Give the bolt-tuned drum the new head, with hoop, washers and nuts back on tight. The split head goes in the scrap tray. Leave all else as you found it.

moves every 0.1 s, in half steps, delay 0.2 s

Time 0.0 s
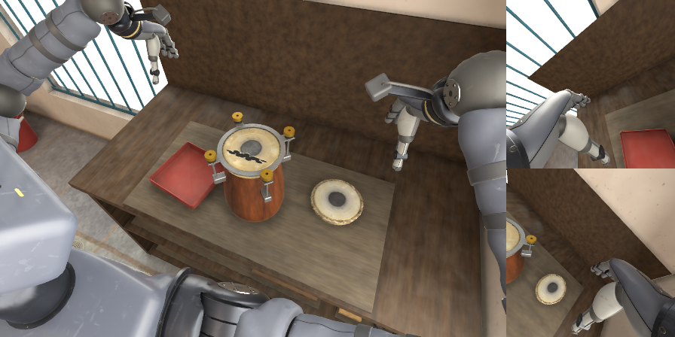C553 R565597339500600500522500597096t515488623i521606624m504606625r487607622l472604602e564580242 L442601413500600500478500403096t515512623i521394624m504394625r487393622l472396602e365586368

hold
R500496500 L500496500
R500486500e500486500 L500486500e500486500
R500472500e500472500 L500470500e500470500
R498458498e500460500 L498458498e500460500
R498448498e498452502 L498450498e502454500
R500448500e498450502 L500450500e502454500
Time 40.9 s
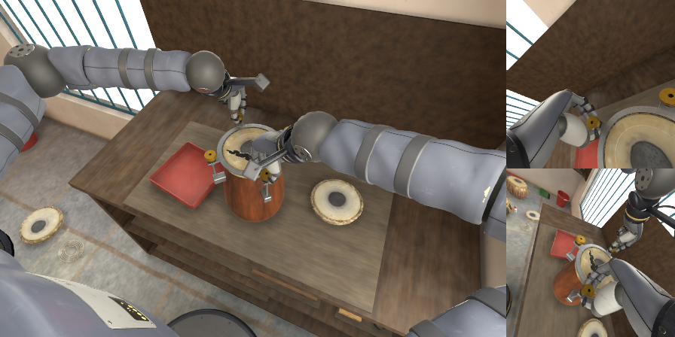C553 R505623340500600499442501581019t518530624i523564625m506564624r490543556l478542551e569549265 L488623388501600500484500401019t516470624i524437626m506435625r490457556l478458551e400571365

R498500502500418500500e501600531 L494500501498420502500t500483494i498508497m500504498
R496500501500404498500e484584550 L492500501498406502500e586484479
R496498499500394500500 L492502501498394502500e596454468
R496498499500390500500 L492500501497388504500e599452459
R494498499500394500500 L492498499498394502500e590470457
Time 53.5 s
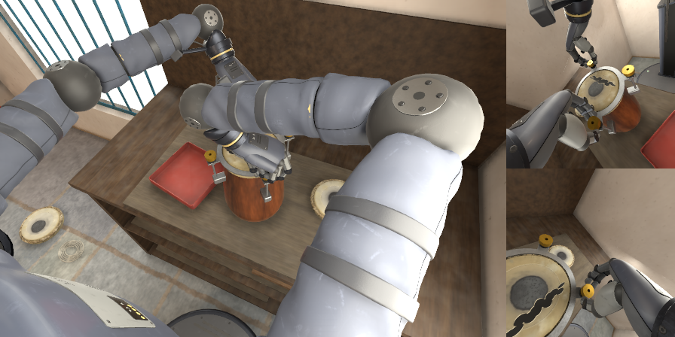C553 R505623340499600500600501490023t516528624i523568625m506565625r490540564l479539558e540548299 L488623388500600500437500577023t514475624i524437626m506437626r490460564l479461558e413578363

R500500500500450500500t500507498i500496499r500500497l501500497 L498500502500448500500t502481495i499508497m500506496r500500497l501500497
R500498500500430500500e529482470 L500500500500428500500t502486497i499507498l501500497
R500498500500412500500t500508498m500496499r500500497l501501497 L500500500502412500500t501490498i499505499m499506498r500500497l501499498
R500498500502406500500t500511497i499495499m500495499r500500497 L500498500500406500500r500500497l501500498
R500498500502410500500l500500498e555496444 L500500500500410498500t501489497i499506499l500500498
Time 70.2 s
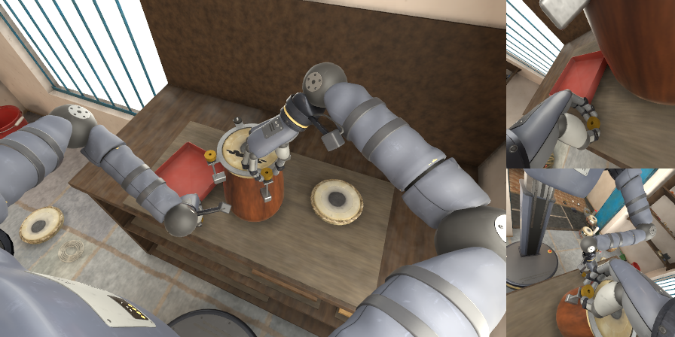C553 R505622341500600500402500480020t516528624i525563625m506563625r490543556l478542551e565580281 L453689347500600499525499403019t515472624i524438625m506437625r489457556l478458551e400602360

hold
hold
hold
hold
L500500500
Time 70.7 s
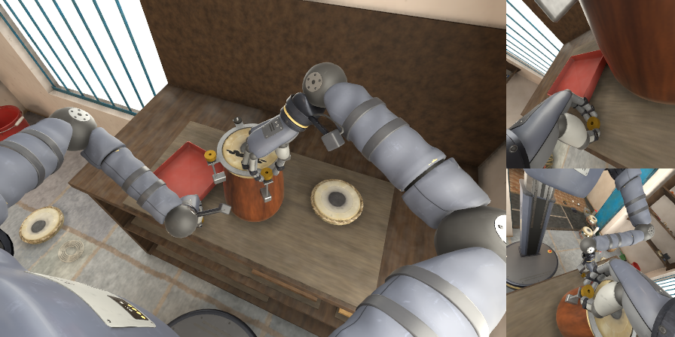C553 R505622341500600500402500480020t516528624i525563625m506563625r490543556l478542551e565580281 L453690347500600500525499403019t514472624i524438625m506437625r489457556l478458551e400603360

hold
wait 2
R498496500500502500500t500510497i498495498m500496498
R498498500500506500500t500502500i500499500m500499500
R498500500500514500500t500499500i500501500m500501500 L500500500
R500504500500520500500t500498500i501503500m500503500
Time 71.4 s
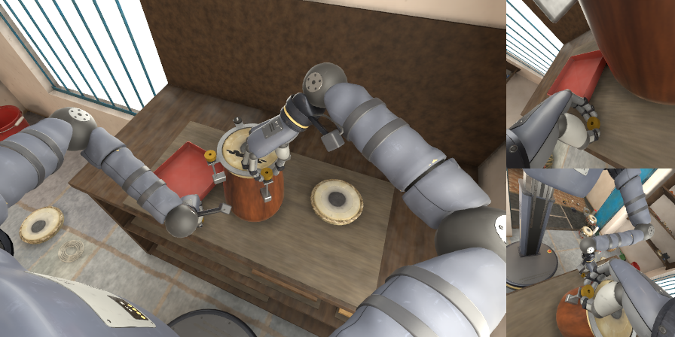C553 R505622341500600500402500482021t516528624i524563625m506563625r490543556l478542551e565580281 L453690348500600500525499403019t514472624i524438625m506437625r489457556l478458551e400603360

R500504498500526500500m500502500
R500504498500528498500
R500502498500532500500
R500500500500530500500t500501500i499501500m500501500r500498502l500499501
R500500500500520500500r500497504l501497503
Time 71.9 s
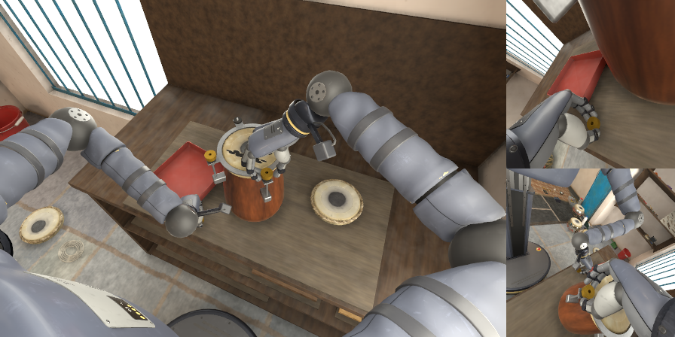C553 R505623340501600500400501503026t516525624i525566625m506566625r490543556l478542551e568580276 L453690348500600500525499403019t514472624i524438625m506437625r489457556l478458551e400603360

Rr500499503l501498505 Lt500483495i498508497m501507497
Rt499500500r500499506l500500504
Rm501501500l500500503
Rt499504500i500496500m501497500r500499506l500500504
R500500500500498500500t500505500m500496500
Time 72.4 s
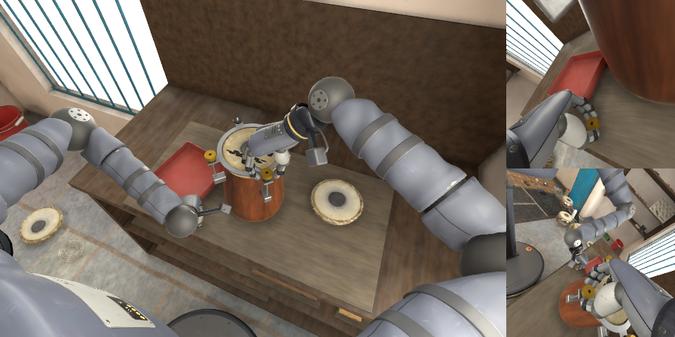C553 R505623340500600500401500515026t515526624i524567625m506567625r490541562l478540556e570580273 L453690348500600500525499403019t513472624i523438625m507437625r489457556l478458551e400603360

R500500500500494500500t500505500i500496500m500496500
R500500500500486500500t500499500i500495500m500501500
R500500500500476500500t500504499i499499500m500498499
R500500500500458500500t501511497i499496499m500495498r500501498l501500499e484498528
R500500500500440500500t501514496i499496498m500493498r500500497l501500497 Lt503483495
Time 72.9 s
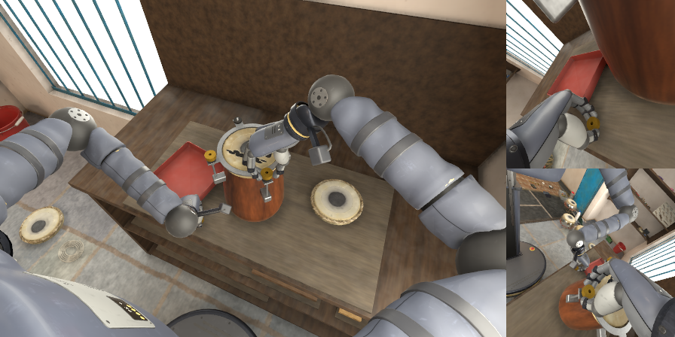C553 R505622340500600500400500508022t515527625i524563626m506566626r490540566l478539559e569580274 L453690347500600500525499403019t513472624i523438625m507436625r489457556l478458551e400603360

R500498502500418500500i499495498m500494498
R498498502500400500500t499512497i499494498r500500497
R498496500500392498500t499513496i499493498m499493497r500500497l501500498e436490575
R498496500500390498500t500515496m499492497l501501498e437460567
R496496499500390498500t500517495i499492498m500491497r500500497l500500498e436426559 Le500500500
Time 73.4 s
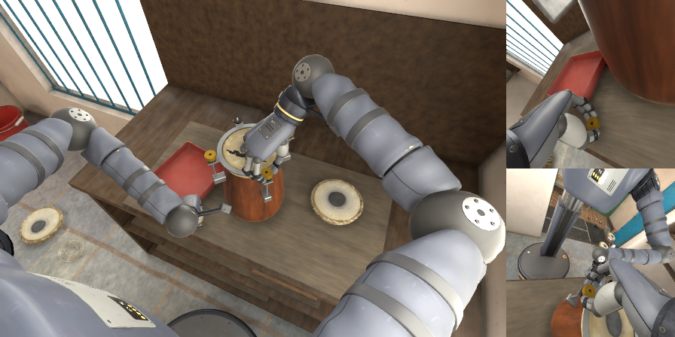C553 R505622340500600500419500442019t516530624i524563625m506565625r490540563l479539556e560581287 L453690348500600500525499403019t514472624i523438625m507436625r489457556l478458551e400603360

R496496499500392498500l500500498e436408551
R498496500500402500500m500492497r500501497l500500498e444416534
R498496500498420500500l500501498
R500498498500454498500e478480513
R502500498500484498500r499501498l500501499
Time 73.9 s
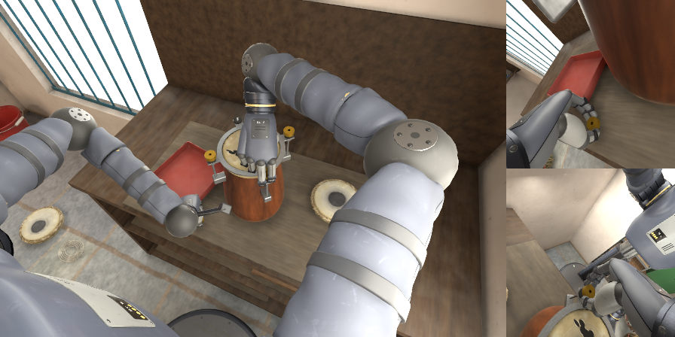C553 R505622341499600501499501400019t515530624i524562625m507564625r490540559l479540553e544564301 L453690348500600500525499403019t514472624i523438625m507437625r489457556l478458551e400603360

hold
R500500500500500500500
R498496500r500501499l500501499
R500484498500502500500
R509472495500512500500
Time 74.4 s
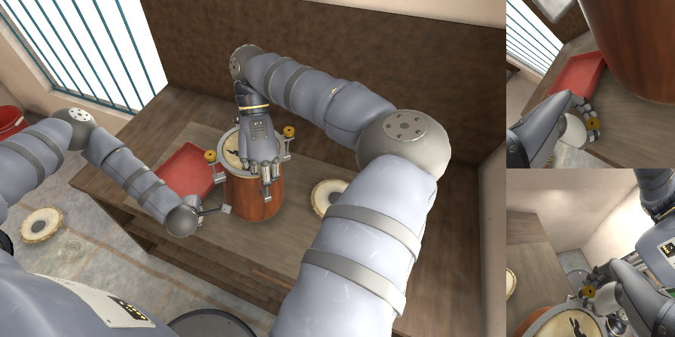C553 R505622340500600500513500401019t515530624i524562625m506564625r490542557l478541552e541562302 L453690348500600500525499403019t514472624i523438625m507437625r489457556l478458551e400603360

R529486480500538500500e535474469
R550508465500566500500e563478445
R561526457500582500500e582498428
R561536457500586502500
R557544460500586502500
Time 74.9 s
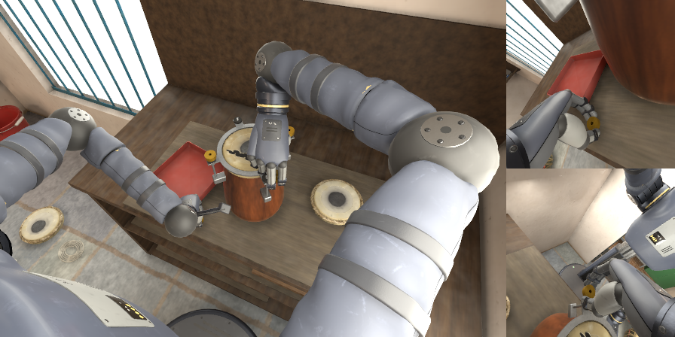C553 R512620336501600501479501402019t515530624i524562625m506564625r490542556l478542551e548558296 L453690348501600500525499403019t514472624i523438625m507437625r489457556l478458551e400603360

R552550463500586500500
R548552465500586500500 Li499507498m499509497
R546554465500586500500e555524403
R546556465500584500500e548522396
R546558467502584500500e540522395
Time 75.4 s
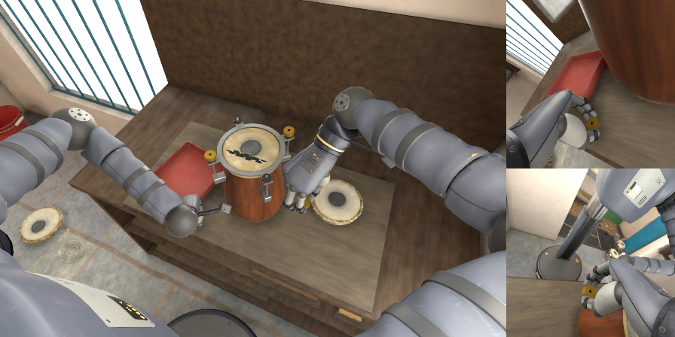C553 R526633326501600500415501447019t515530624i524562625m506564625r490542556l478542551e569565274 L453690348500600499525499403019t514472624i524438625m507437625r489457556l478458551e400603360

R545560468502584500500e530520399
R543560470500586500500e523520400
R543560470500586500500e515524401
R543560470502586500500e508516408
R541564468502584500500
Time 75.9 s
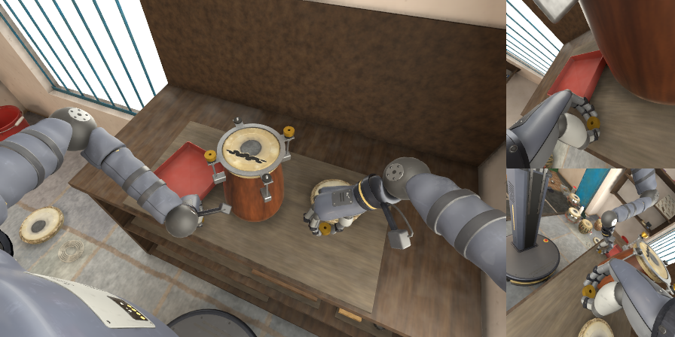C553 R538648317501600500403501523019t515530624i524562625m506564625r490542556l478542551e579571247 L453690348500600500525499403019t514471624i524438625m506437626r489457556l478458551e400603360

R541558472502584500500
R536556473500576500500e494524436
R534548477500568500500e494526448
R532544479500562500500e492524458
R529540480500560500500e491524464
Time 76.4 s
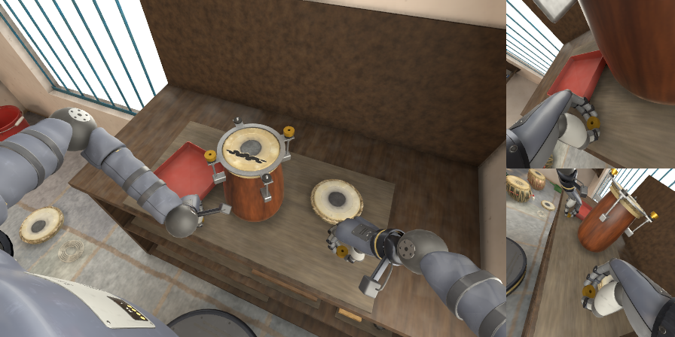C553 R549665309500600500443500582019t515530624i524562625m506565625r490542556l478542551e580576226 L453690348500600500525500403019t514471624i524438625m506437626r489457556l478458551e400603360

R527540480500556500500e491530468
R527540480500556498500t502517495r500501500e490534472
R530542478500560498500e491532478
R534542479500564498500e491534480
R536546479502564500500
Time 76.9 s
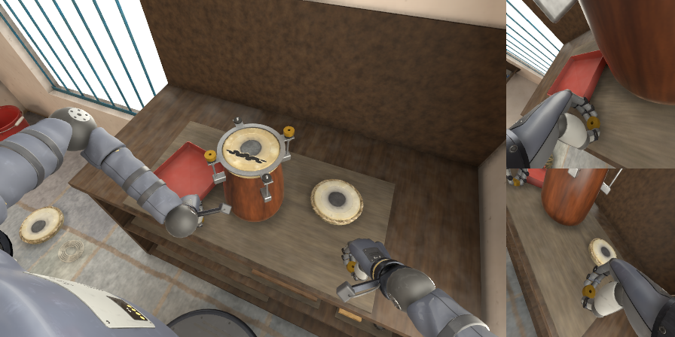C553 R557676304500600499493501600019t515530624i524562625m506564625r490543556l478542551e578583216 L453690348500600500525499403019t514471624i524438625m506437626r489457556l478458551e400603360

R534552477502562500500
R527548484500548498500
R511536492500524498500
R502522498
hold
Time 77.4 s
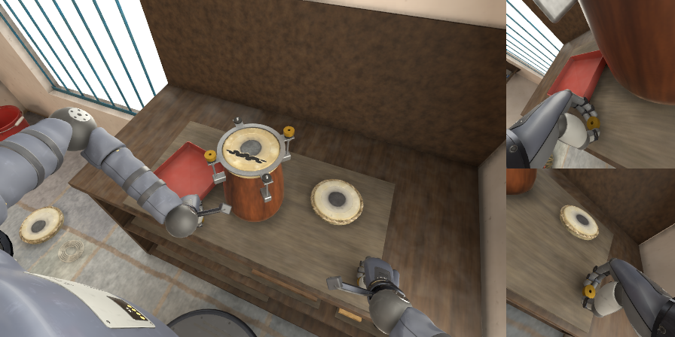C553 R565688299500600500542500591019t515530624i524562625m506564625r490543556l478542551e576592214 L453690348500600500525499403019t514471624i524438625m506437626r489457556l478458551e400603360

hold
hold
R500500500500496500500t501509498i499497499m500495498 L500500500500496500500t501492498i499504499m500505498
R500500500500494500500t499500500i500499500m500499500 L500500500500494500500t500499500i500501500m500501500
Rt500499500i500502500m500502500 Lt500501500i500498500m500498500
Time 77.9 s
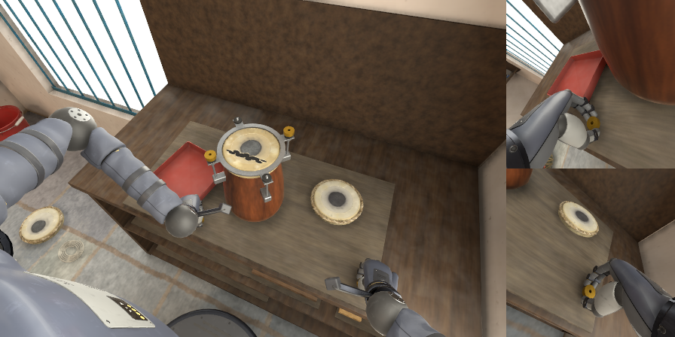C553 R565690299500600500542500591019t515530624i524562625m506564625r490543556l478542551e576593215 L453690348500600500525499403019t514471624i524438625m506437626r489457556l478458551e400603360

R500498500t500498500i500503500m500503500 L500498500t500502500i500497500m500497500
R500496500t500497500i500504500m500504500 L500496500t500503500i500496500m500496500
R500490500t500492500i500509500m500507500r500499502l500499501 L500490500t500508500i500491500m500491500r500501502l500501501
R498472502t500491500i500510500m500508500r500500504l501498505 L498470500500502500500t501508500i500490500m500490500r501504503l500500503
R495452505t500494500r500499504l500499503 L498450500500510500500r500501505l500501503
